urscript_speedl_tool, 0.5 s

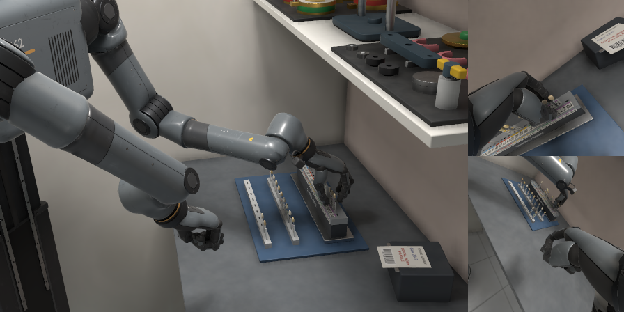R -94 647 882, 1 100 0, 78 0 62, 0, tips 36 77 95, 30 110 121, 6 41 65, -13 37 59. L 218 702 1180, 8 100 1, -98 8 -20, 24, tips 23 -30 124, 25 -64 125, 6 -76 125, -15 -76 121. Base. Camera 804, -2 44 90, 100 4 0

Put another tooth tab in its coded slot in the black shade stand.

speedl(in_tool([0.000, 0.000, 0.000, 0.00, 0.00, 0.00]), a=5) # right
rq_move(255) # right
set_thumb([0.000, 0.000, 0.000]) # right
set_index([0.000, 0.000, 0.000]) # right
set_middle([0.000, 0.000, 0.000]) # right
set_ring([0.000, 0.000, 0.000]) # right
speedl(in_tool([-0.003, 0.028, -0.083, 0.00, 0.00, 0.00]), a=5) # left
rq_move(192) # left
set_thumb([0.000, 0.000, 0.000]) # left
set_index([0.000, 0.000, 0.000]) # left
set_middle([0.000, 0.000, 0.000]) # left
set_ring([0.000, 0.000, 0.000]) # left
set_base([0.000, 0.000, 0.000])
